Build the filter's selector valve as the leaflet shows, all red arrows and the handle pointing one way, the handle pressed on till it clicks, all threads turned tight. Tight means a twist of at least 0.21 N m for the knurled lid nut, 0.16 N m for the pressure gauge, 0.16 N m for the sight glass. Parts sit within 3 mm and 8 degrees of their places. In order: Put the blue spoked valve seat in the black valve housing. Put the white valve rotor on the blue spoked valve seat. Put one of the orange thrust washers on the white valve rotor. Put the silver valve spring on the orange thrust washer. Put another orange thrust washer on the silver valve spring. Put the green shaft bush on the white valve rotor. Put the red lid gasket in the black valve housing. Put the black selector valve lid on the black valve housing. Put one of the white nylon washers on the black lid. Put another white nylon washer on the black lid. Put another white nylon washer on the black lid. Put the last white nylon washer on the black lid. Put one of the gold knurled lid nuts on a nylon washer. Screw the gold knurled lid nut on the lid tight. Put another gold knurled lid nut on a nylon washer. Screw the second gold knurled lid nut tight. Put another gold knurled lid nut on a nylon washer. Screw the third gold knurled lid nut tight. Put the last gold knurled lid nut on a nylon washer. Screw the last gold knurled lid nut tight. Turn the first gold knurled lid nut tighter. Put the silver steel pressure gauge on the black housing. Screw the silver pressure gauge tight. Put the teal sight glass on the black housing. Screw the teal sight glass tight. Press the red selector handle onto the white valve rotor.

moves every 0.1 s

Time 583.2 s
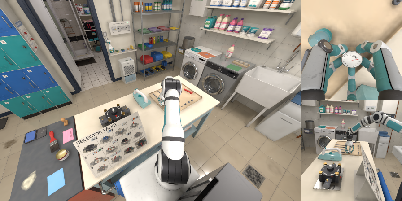C545 R531706448501600499403500477040t500472646i527492645m516523646r484522645l474491645e525589362 E467544

Rm487481488
Rt500516492i478506489m486480487r513482489l521507488
R500497499
R500490499
R499480498
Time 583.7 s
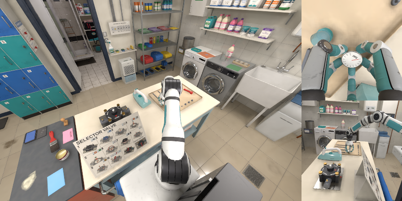C545 R531704448501600499403500477039t500472645i527492645m516522645r484522645l474492645e525589361 E467544

R494469494500498500500
R487462490500496500500
R478462483500492500500
R470466478500487500500
